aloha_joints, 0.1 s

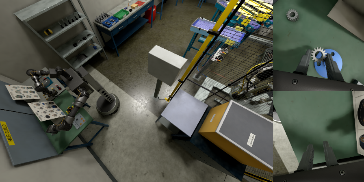R joints 111 39 -118 125 -69 5 79, 436 -269 975, 0 0 -100, 100 6 0, 24. L joints 93 31 -111 78 -43 11 82, 664 184 927, 24 -41 -88, -87 -49 -1, 34. Torso joints 760. Base. Camera -126 1110 2245, -25 -35 -90, -69 72 -9
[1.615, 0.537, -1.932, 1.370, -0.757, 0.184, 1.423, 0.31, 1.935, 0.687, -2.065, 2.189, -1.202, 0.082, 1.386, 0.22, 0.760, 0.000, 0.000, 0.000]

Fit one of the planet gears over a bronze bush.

[1.636, 0.549, -1.942, 1.451, -0.772, 0.244, 1.308, 0.20, 1.936, 0.687, -2.065, 2.190, -1.202, 0.082, 1.386, 0.22, 0.760, 0.000, 0.000, 0.000]
